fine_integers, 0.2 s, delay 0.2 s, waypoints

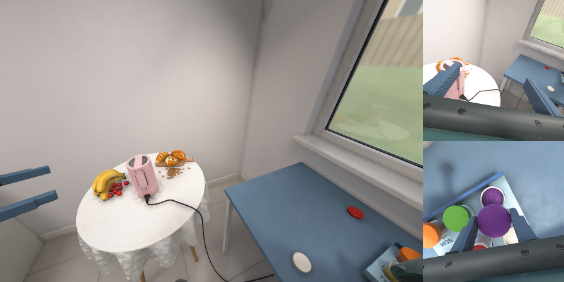R 37 -707 861, -1 -25 -97, -100 7 -1, 55. L 417 322 1135, 62 -76 -19, -78 -63 -1, 110. Base. Camera 118 -17 1388, 84 -16 -51, -18 -98 0
3651,-70698,86137,20130,-21602,2593,5455,41730,32204,113487,18697,-9012,15526,11000,0,0,0

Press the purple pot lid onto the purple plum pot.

3606,-71310,86026,20129,-21567,2582,4510,41723,32232,113425,18695,-9005,15531,11000,-11,-8,-3
